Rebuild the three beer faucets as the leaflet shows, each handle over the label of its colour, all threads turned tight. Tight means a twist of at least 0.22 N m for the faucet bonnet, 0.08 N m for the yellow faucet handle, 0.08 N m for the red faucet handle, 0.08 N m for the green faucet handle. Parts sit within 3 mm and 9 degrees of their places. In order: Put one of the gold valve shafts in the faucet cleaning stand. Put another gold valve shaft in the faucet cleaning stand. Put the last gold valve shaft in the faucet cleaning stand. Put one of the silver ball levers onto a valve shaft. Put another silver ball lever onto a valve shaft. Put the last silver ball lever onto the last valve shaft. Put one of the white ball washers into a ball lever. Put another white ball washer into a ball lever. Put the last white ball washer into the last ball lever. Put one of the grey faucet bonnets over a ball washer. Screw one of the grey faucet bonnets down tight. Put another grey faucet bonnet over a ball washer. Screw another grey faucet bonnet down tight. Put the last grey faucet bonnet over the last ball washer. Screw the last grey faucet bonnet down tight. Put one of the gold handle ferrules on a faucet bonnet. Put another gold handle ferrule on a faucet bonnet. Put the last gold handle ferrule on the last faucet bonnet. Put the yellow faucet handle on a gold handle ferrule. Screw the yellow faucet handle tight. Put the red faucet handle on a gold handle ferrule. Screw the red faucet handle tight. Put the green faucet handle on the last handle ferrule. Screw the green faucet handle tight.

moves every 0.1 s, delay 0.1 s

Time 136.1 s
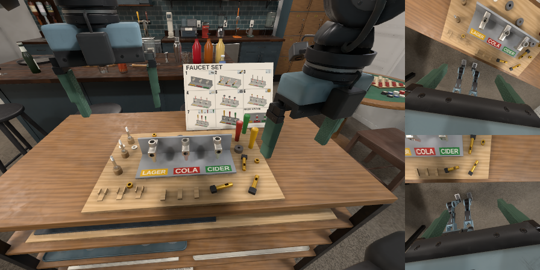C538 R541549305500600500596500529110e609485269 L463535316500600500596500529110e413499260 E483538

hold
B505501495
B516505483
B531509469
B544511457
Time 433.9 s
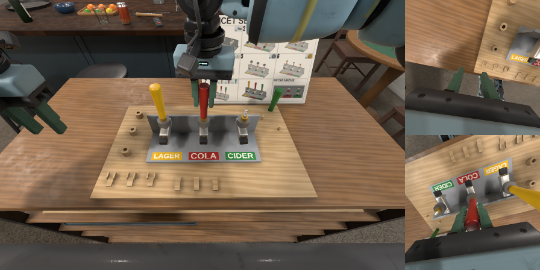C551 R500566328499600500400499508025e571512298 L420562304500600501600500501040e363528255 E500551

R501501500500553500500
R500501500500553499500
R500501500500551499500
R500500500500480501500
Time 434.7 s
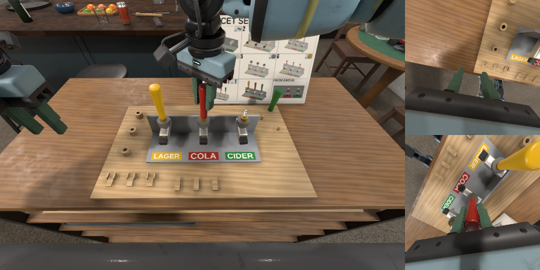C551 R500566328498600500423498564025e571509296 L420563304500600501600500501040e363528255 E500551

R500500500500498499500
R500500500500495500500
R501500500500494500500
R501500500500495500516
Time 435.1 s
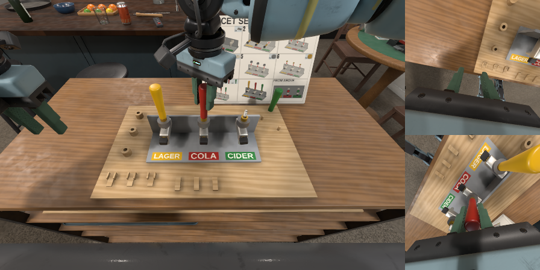C551 R500566328498600500420498560025e571510297 L420563304500600501600500501040e363528255 E500551

R500500500
hold
hold
R500498500
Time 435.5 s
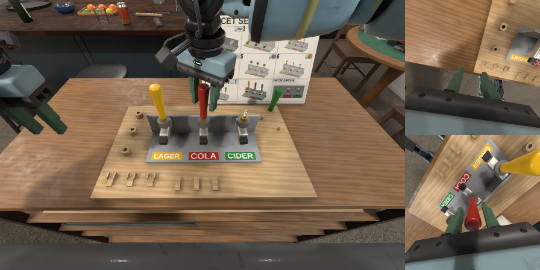C551 R500566328498600500418498557041e571510297 L420563304500600501600500501040e363528255 E500551

R500489500
R500478500
R500466500500499500500
R501461501500497500503
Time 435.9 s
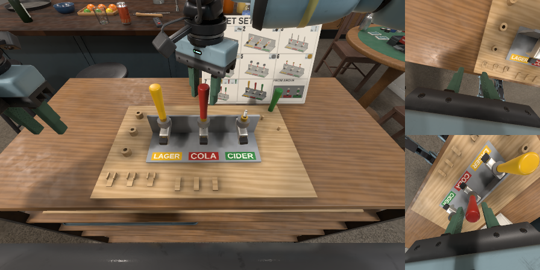C551 R500561328498600500418498558041e571508296 L420563304500600501600500501040e363528255 E500551

R507469504500489500500
R515483509500479500500
R522495514500470500500e513504500
R527504516500463499500e515508502
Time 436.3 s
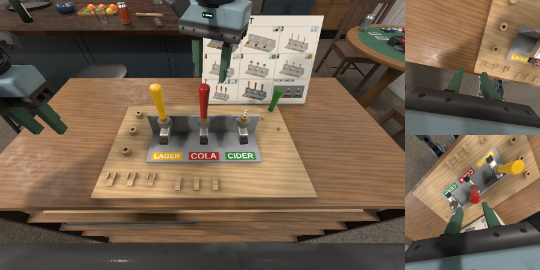C551 R505548331498600500407498537044e571504294 L420563304500600501600500501040e363528255 E500551

R529508517500460499500e517512503
R528510516499459500500
R528512516499459500500
R528512517500460500500
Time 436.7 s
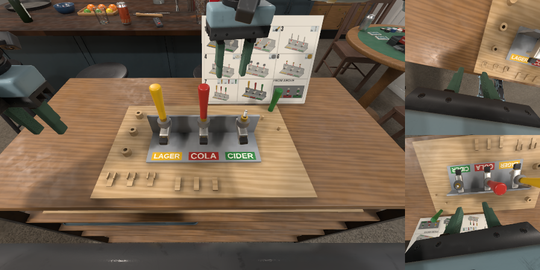C551 R516551338499600499401499485044e578509295 L420563304500600501600500501040e363528255 E500551

R528513517500460500500
R528514516500460500500
R528513516500460500500
R528513517500460500500
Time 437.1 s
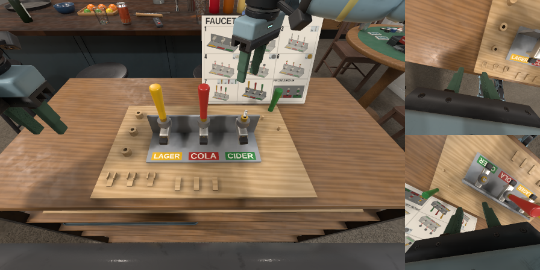C551 R530558346500600499433499426044e585516296 L420563304500600501600500501040e363528255 E500551

R528513517500459500500
R528513517500459500500e510509499
R528514516500460500500e509507499
R528513516500460500500 L500500500
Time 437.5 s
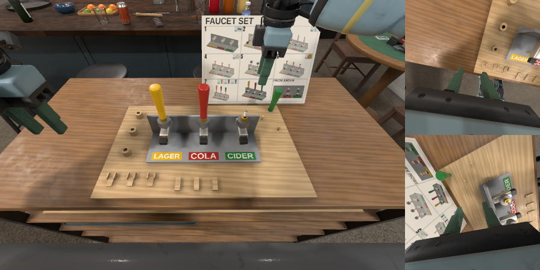C551 R542564353500600499488499401044e590521296 L420563304500600501600500501040e363528255 E500551

R527513517500460500500
R527513517500460500500
R528514516500460500500
R528514516500460500500
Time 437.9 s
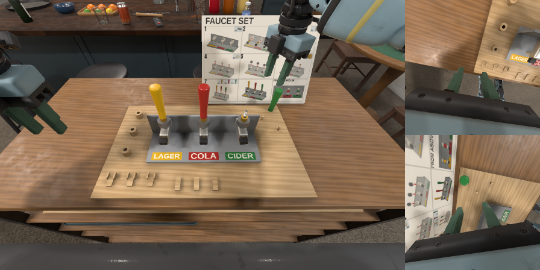C551 R553569360501600500541499409044e593525296 L420563304500600501600500501040e363528255 E500551

R525513515500463501500
R520513513500469501500
R513514508501480500500
R506513504501491500500
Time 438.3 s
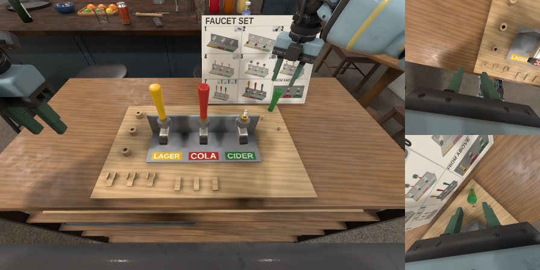C551 R565576367500600500584500446044e594529296 L420563304500600501600500501040e363528255 E500551

R502508501500497500500
hold
hold
R500500500
hold
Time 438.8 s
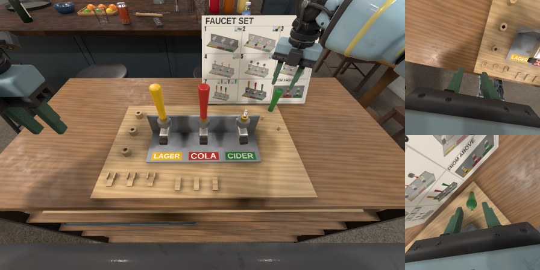C551 R566579367500600500587500450044e594531296 L420563304500600501600500501040e363528255 E500551

hold
R499508500
R499516500
R499522501
R499525501
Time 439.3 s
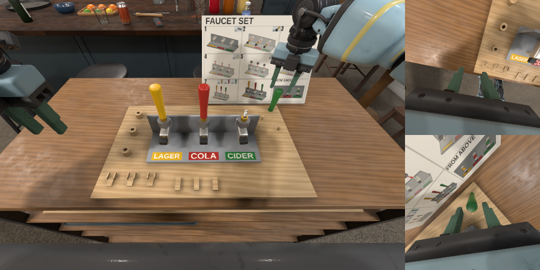C551 R565583367500600500587500450044e595533296 L420563304500600501600500501040e363528255 E500551

R499525500
R500524500
R501519500
R501514500
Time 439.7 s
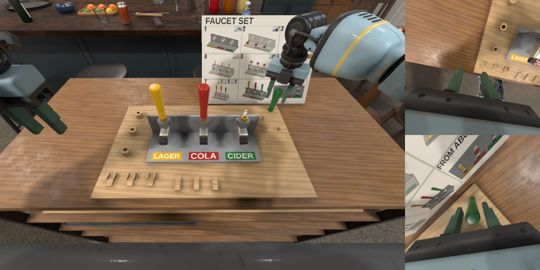C551 R565594367500600500587500450044e595538297 L420563304500600501600500501040e363528255 E500551

R500507500
hold
hold
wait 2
R500500500500500500460
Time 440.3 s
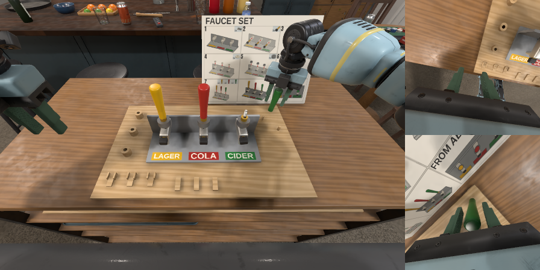C551 R565597367500600500587500450044e595540297 L420563304500600501600500501040e363528255 E500551

R500500500500500500460
R500500500500500500466
hold
hold
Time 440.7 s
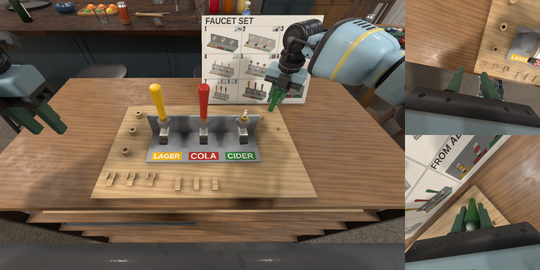C551 R565597367500600500587500450025e595540297 L420563304500600501600500501040e363528255 E500551

hold
R500494500
R500485500
R496475496500496500500
R489470488500488500500
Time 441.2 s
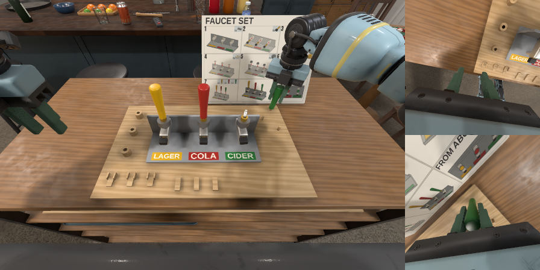C551 R565592367500600500587500451025e595538297 L420563304500600501600500501040e363528255 E500551

R481469480500480500500e508481495
R475471474500474500500
R472473471500471500500
R471474471499470500500
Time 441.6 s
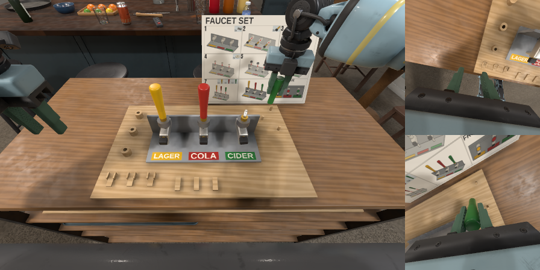C551 R558580360500600501597500476025e599531294 L420562304500600501600500501040e363528255 E500551

R472475471499470500500
R471474471499470500500
R471474470499470500500
R471474470500470500500
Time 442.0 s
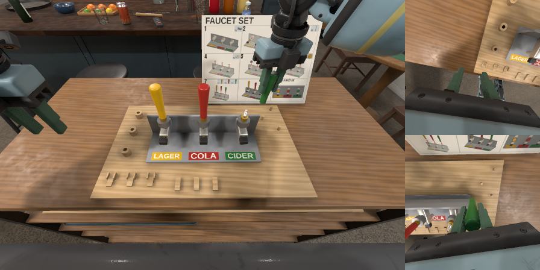C551 R545569347500600501598500522025e599526293 L420562304500600501600500501040e363528255 E500551

R473477472500471500500
R476481475499474500500
R481486481499480500500e492491501
R487492487499486500500e495492500
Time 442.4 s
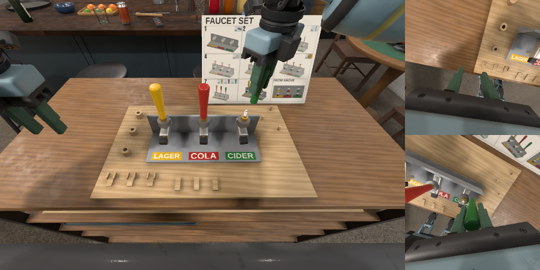C551 R532558333500600501577500564025e596522294 L420562304500600501600500501040e363528255 E500551

R490497490500490500500e496497501
R492500492500492500500
R495503494499494500500
hold
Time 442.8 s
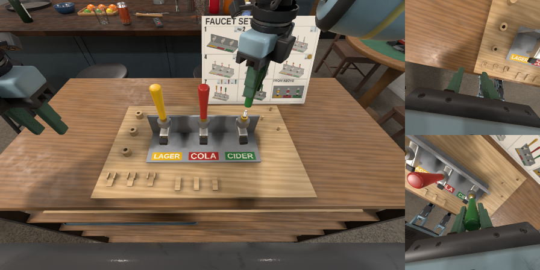C551 R528557329500600500567500574025e594520294 L420563304500600501600500501040e363528256 E500551

hold
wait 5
R500502500
R500504500
R500505499
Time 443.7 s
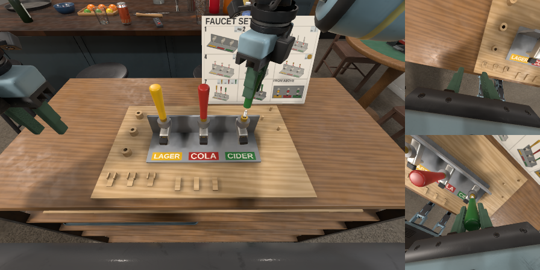C551 R528558329499600500565500576025e594521295 L420563304500600501600500501040e363528255 E500551

R500505499
R500506500
R500506500
R500506500
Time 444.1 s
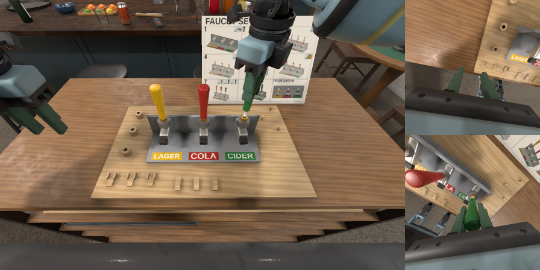C551 R527560329500600500565500576025e594522295 L420563304500600501600500501040e363528255 E500551

R500505500
R500505500
R500505500
R500506500
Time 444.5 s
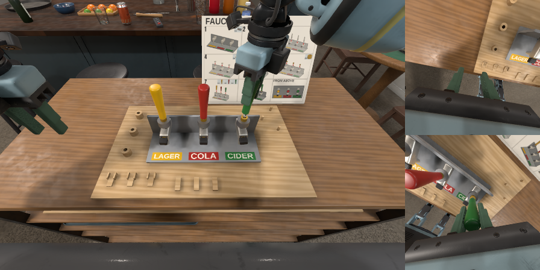C551 R527562328500600500565500576025e595523295 L420563304500600501600500501040e363528255 E500551

R500506500
R500505500
R500505500
R500506500
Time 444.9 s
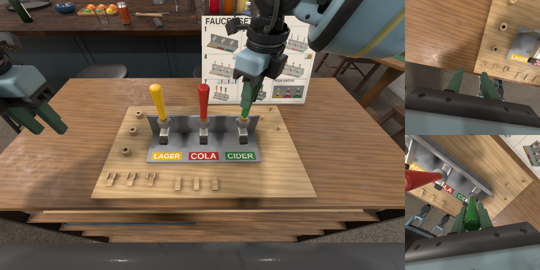C551 R527565328500600500565500576025e595525295 L420563304500600501600500501040e363528255 E500551

R500500500
hold
hold
hold
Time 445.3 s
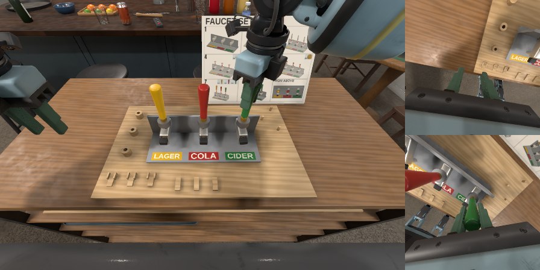C551 R528566329500600500565500576025e595525295 L420563304500600501600500501040e363528256 E500551

hold
hold
R499500500501524500500
R500500500501548500500
R500500500500556501500
